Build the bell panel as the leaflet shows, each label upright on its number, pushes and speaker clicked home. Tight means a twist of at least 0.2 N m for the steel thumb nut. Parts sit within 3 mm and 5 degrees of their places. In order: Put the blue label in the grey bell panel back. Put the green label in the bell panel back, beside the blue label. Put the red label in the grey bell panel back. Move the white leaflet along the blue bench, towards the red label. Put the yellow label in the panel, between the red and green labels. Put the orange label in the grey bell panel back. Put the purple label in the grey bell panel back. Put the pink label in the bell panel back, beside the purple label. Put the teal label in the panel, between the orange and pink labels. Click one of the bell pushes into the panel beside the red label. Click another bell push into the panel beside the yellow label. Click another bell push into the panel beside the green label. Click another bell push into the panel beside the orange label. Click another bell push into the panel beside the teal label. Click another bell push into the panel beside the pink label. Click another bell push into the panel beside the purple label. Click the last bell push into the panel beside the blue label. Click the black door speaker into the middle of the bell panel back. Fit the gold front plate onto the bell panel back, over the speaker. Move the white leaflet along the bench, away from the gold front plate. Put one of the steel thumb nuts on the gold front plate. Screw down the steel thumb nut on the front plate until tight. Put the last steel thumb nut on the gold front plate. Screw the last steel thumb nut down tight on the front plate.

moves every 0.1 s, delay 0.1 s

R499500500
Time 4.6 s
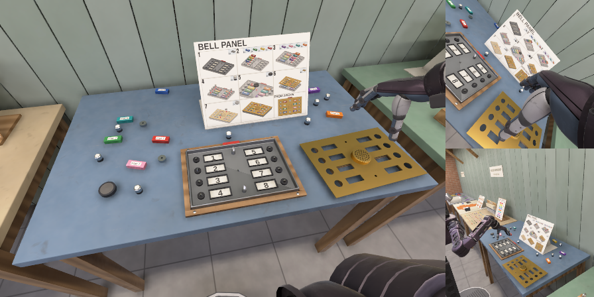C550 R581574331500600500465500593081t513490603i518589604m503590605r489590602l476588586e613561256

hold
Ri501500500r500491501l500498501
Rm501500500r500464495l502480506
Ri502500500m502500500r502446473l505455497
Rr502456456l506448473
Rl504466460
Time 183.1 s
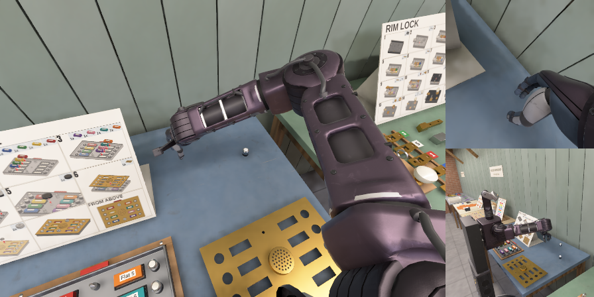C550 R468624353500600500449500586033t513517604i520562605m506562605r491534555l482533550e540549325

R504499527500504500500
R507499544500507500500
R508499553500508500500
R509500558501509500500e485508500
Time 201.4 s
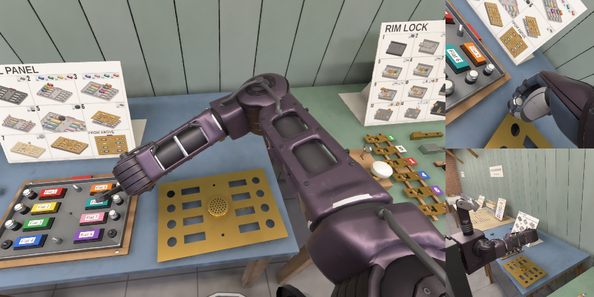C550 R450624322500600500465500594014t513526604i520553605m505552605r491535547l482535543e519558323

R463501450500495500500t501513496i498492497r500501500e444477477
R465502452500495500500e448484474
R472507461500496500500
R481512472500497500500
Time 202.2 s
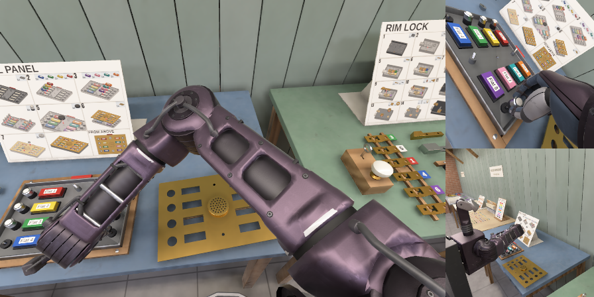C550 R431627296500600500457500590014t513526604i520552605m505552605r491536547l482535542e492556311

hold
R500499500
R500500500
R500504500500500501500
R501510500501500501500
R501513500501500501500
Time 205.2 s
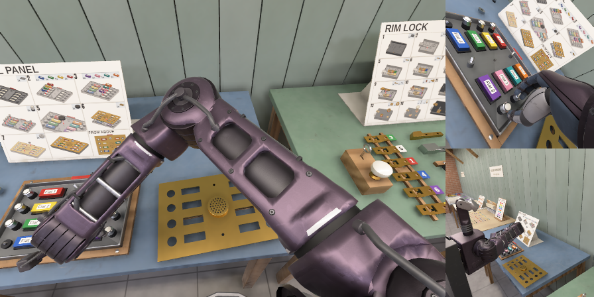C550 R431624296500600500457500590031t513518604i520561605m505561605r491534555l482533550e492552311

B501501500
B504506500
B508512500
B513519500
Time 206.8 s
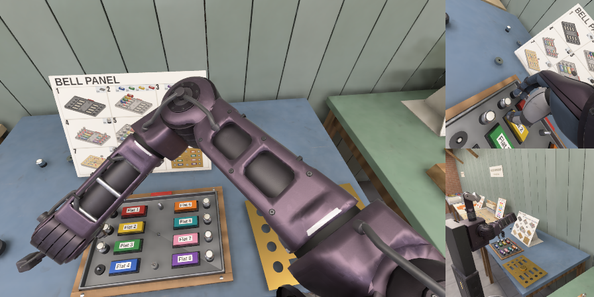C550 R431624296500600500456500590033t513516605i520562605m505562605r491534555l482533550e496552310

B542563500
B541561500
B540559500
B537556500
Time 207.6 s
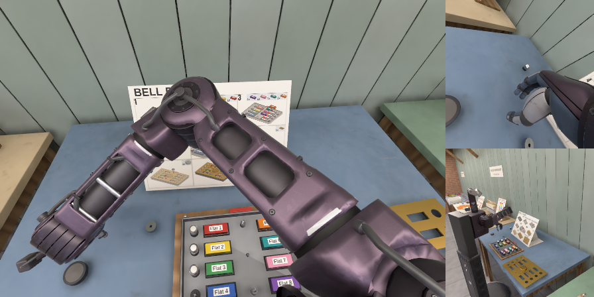C550 R431624296500600500457500590033t513516605i520562605m505562605r491534555l482533550e495552310

B522533500
B518527500
B514521500
B510514500
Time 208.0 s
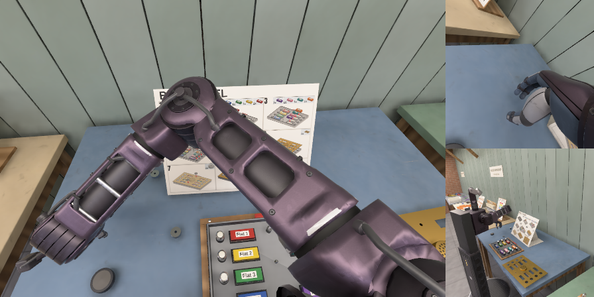C550 R431624296500600500457500590033t513516605i520562605m505562605r491534555l482533550e494552311

B505507500
hold
hold
hold
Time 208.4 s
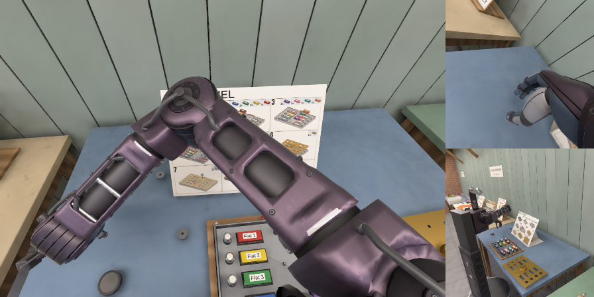C550 R431624296500600500457500590033t513516605i520562605m505562605r491534555l482533550e492552311

hold
R499500502
R500501515500501500500
R500503532500502500500e519519512
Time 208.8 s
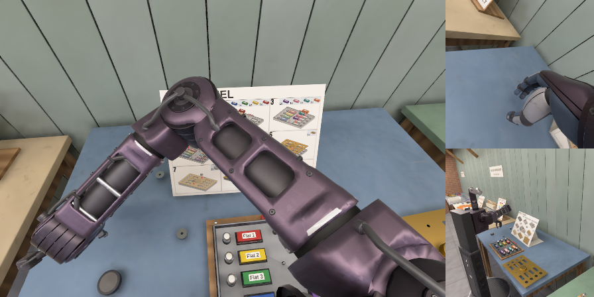C550 R431624297500600500457500590033t513516605i520562605m505562605r491534555l482533550e493552311

R500506549500503500500e528530516
R501508559500504500500e526522514
R500508563500504500500e517505509
R499506561501504500500e512499506
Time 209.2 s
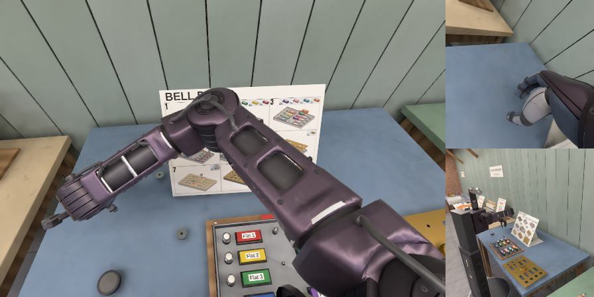C550 R431626316500600500460501592033t513516605i520562605m505562605r491534555l482533550e500560316

R499505554e506501503
R500504544501502501500e503503502
R500502526
R500501510
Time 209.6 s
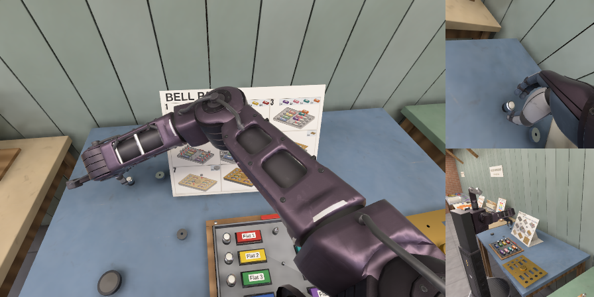C550 R431628336500600500464500593033t513516605i520562605m505562605r491534555l482533550e503560317

hold
hold
R499499498500501500500
hold
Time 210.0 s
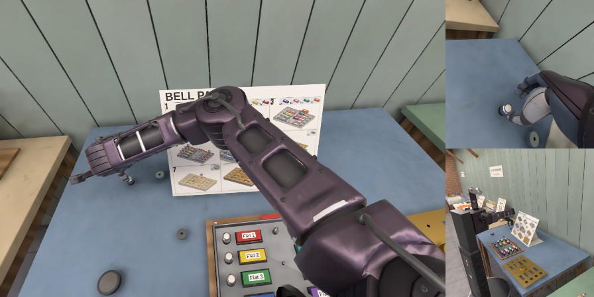C550 R431628337500600500464500593033t513516605i520562605m505562605r491534555l482533550e504560317

hold
R500506497
R501513496t500507500i499495500m500495500
R501519496
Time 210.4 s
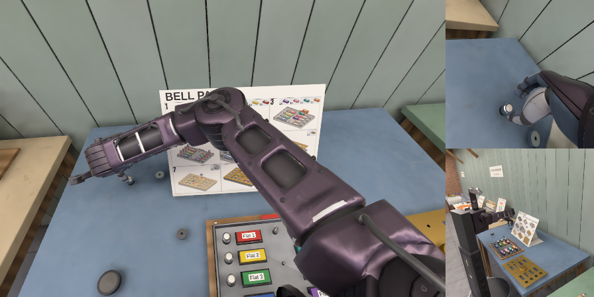C550 R431630336500600500465500594031t513517605i520561605m505561605r491534555l482533550e503562317

R500520498i500495500m500495500
R500515498t500505500i500495500m500495500
Rt500504500i500495500m500495500
Rt500504500i500495500m500495500
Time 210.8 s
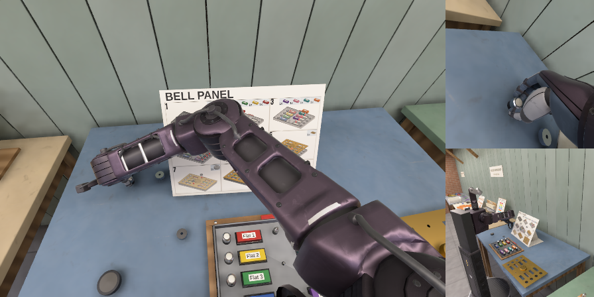C550 R431636336500600500465500594019t513524605i520555605m505555605r491534555l482533550e503565316

Rt500500499i500494500m500499500
Rt500506498i500498499m500498499l500500499
Rt501512496i499496498m500496498r500500498l500500498
Ri499497498l501500498
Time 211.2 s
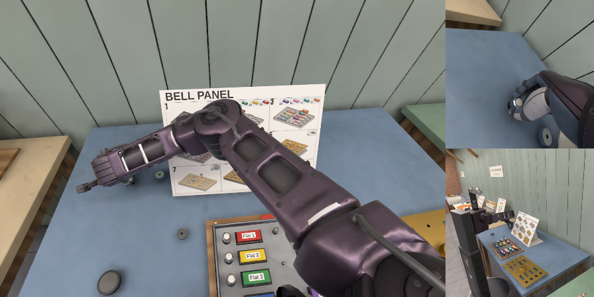C550 R431636336500600500465500594016t512524604i520552606m505553605r491534555l482533550e503566316

Rr500500498l501500498
Rt501509498i499495499m500495498r500500498l501501498
Rr500500498
Rr500500498l500500498
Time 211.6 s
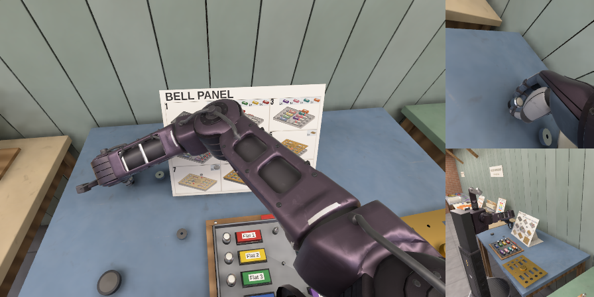C550 R431636336500600500465500594015t513526604i520553605m506554605r491534552l482534547e503566316

R500492499
R500479499t501510497i499495498r500500498l500500498
R500469499
R500467499e502476504
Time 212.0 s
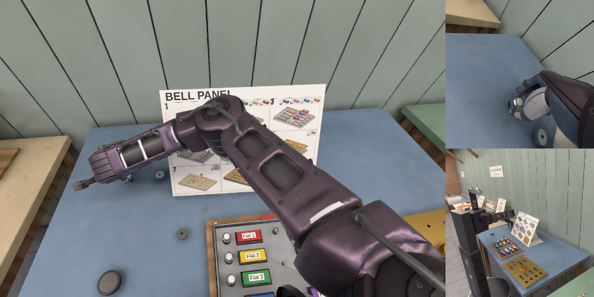C550 R431631336500600500465500594015t513526604i520552605m506554605r492534550l482534545e503564317

R500475499r500501498l500501498e502483503
Re499489501
R500497498
hold
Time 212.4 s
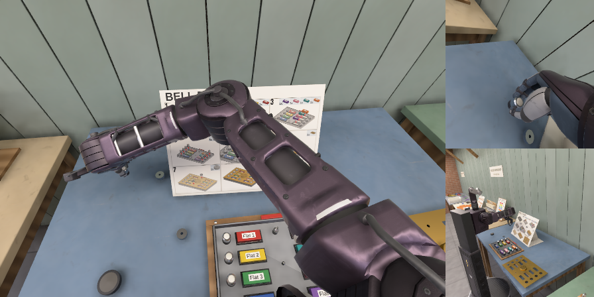C550 R431624336500600500465500594015t513526604i520553605m506554605r492535548l482535543e504558318

Rm499495498r500501499
hold
hold
hold
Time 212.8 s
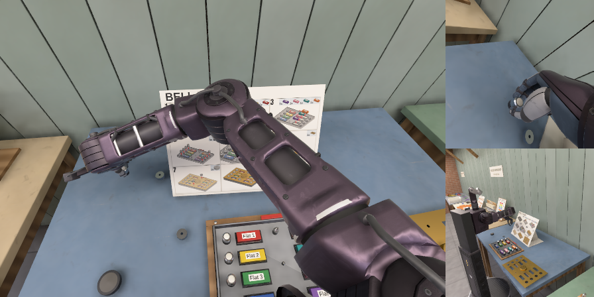C550 R431624336500600500465500594015t513526604i520553605m505553605r492536547l482535543e504557318

R500500499
hold
R500500499
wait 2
B497500498
B489501494
B476503487
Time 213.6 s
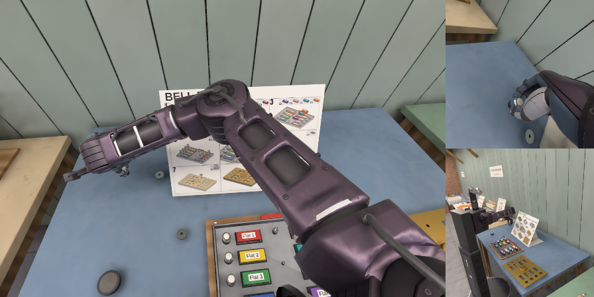C550 R431624335500600500465500594015t513526604i520553605m505553605r492536547l482535543e504557318

B463505479
B451507473
B442508468
B437509465
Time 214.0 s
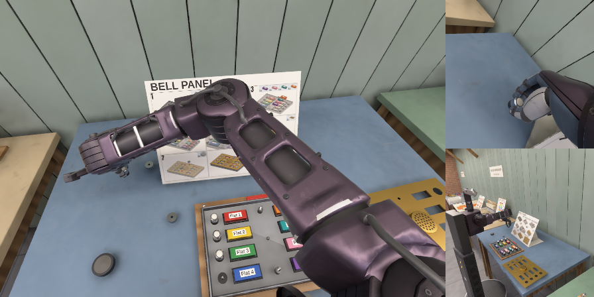C550 R431624335500600500465500594015t513526604i520553605m505553605r492536547l482535543e503557320

B434509463
B432510462
B435509464
B440508467
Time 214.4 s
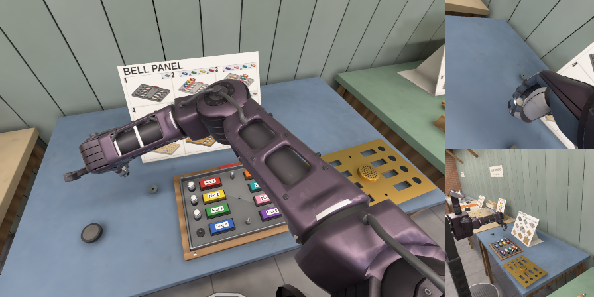C550 R431624336500600500465500594015t513526604i520553605m505553605r492536547l482535543e502557321

B448507471
B457506476
B469504482
B482502490
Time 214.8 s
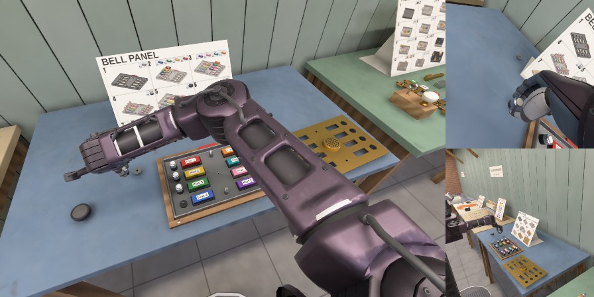C550 R431624336500600500465500594015t513526604i520553605m505553605r492536547l482535543e503557320

hold
hold
hold
hold
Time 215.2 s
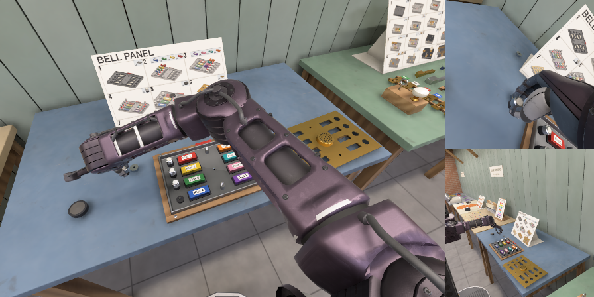C550 R431624336500600500465500594015t513526604i520553605m505553605r492536547l482535543e504557318

hold
R512498493500499500500
R525498489500497500500
R540498484500495500500
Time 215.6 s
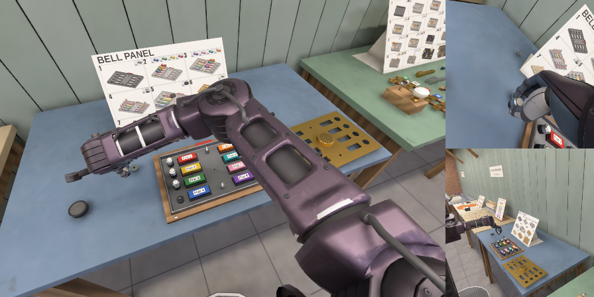C550 R434624335500600500464500593014t513526604i520553605m505553605r492536547l482535543e505557318

R548499480500494500500t500511497i499494498m500494498
R553499478500494500500t500512496i499493498m500493497e546491513
R554500477500494499500t500513496e545491510
R554501477500493499500t501513496e545493507
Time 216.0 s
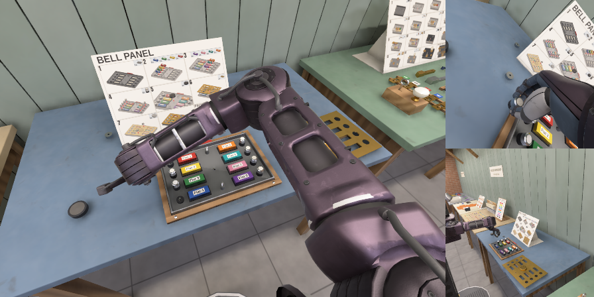C550 R451624327499600500457499590014t512526604i520552605m505553605r492536547l482535543e520555324

R552503478500494499500
R542508482500495499500
R529512487499496499500
R514510492
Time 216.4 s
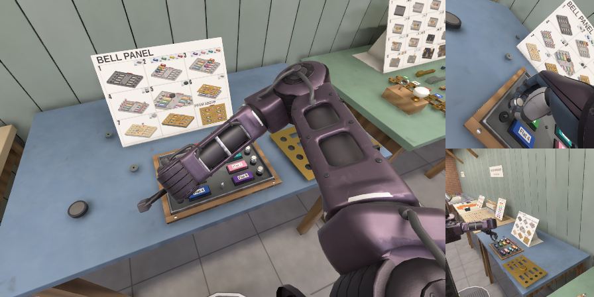C550 R469625320500600501450499587014t512526604i520552605m505553605r492536547l482535543e536554326

R505505496
R500501498
hold
hold
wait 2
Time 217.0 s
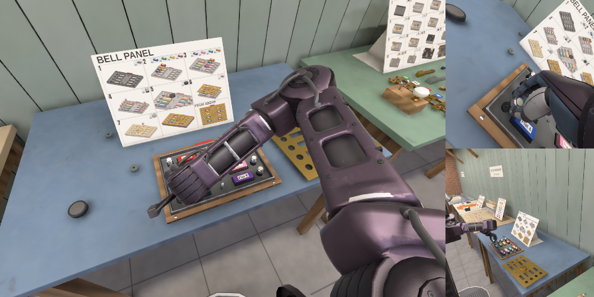C550 R472627319500600500449500586014t512526604i520552605m505553605r492536547l482535543e540555325

R499500500
hold
R499500500
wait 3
R499505498502500501500
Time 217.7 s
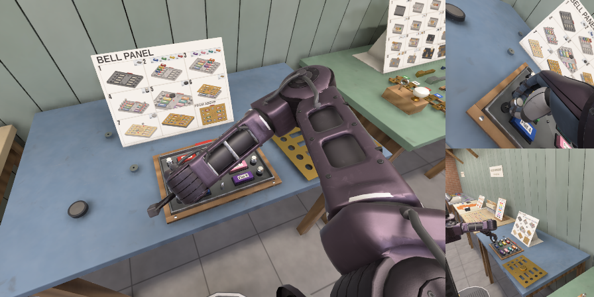C550 R471627319500600500449500586014t512526604i520552605m505553605r492536547l482535543e540555325

R499510498503500501500
R499514498503500501500
R499512499t501510497i499495498m500495498
R499509499t500503499i500498499m500498499e498504500
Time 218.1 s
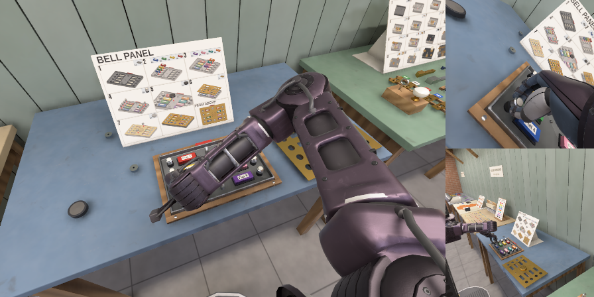C550 R471631319499600503449497586014t512526604i520552605m505553605r492536547l482535543e539558325

Rt500499500i500501500m500501500
Rt500497500i500503500m500503500
R500497499t500498500m500502500
R500489500499500499500
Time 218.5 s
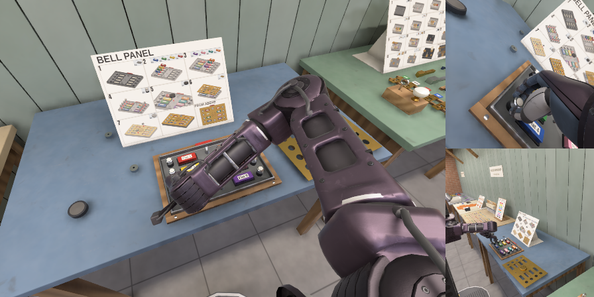C550 R471633319499600503449497586019t512524604i520554605m505556605r492536547l482535543e538560325

R500483501497500499500t501505500i500496500m500496500r500498508l501498507
R500486501i500496500
Rm500496500
R499499499t500504500i500496500m500495500l500500502
